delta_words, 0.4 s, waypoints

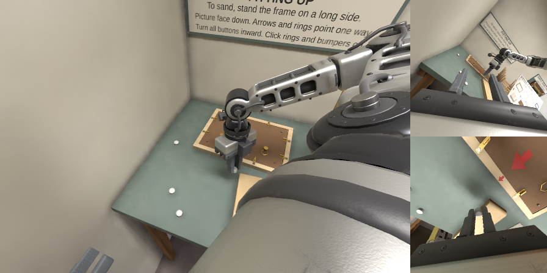R 88 468 325, 4 98 -17, 82 6 57, 17. L -191 387 71, 37 0 93, 78 -55 -31, 49. Base. Head -47 46. Camera 538, 0 72 70, 100 0 0

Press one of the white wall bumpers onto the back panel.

R right 117 down 5 away 43 tipaway 7 ccw 6 tipleft 2 close 17 B500500500
